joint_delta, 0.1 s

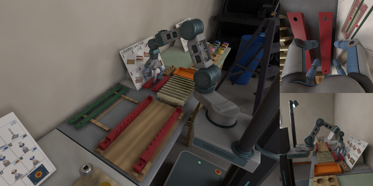R joints 35 -21 26 101 0 53 33, 584 -192 55, 1 0 -100, 68 -74 1, 74, tips 0 -46 158, 46 0 157, 0 46 157, -46 0 157. Torso joints 584. Base. Camera 84 774 696, 43 -68 -59, -84 -54 1

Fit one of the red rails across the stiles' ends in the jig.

R509494476534490466504499t500500500i500500500m500501501r500500500 B500500500
